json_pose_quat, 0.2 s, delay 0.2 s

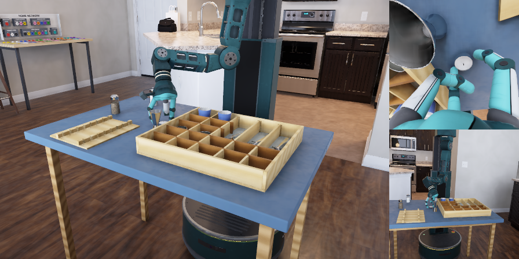R 341 -165 25, -2 5 -100, -78 -63 -2, 50, tips 0 29 107, 45 26 153, -16 9 162. Base. Camera 1242 458 415, -81 -45 -36, -49 87 1
{"arm": {"position": [0.341, -0.165, 0.025], "rotation": [0.018, -0.901, 0.433, 0.018], "gripper": 0.050, "thumb": [0.000, 0.029, 0.107], "index": [0.045, 0.026, 0.153], "middle": [-0.016, 0.009, 0.162]}, "base": [0.000, 0.000, 0.000]}

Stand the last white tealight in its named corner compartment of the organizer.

{"arm": {"gripper": 0.045, "thumb": [0.000, 0.029, 0.106], "index": [0.038, 0.022, 0.153], "middle": [-0.015, 0.009, 0.162]}}
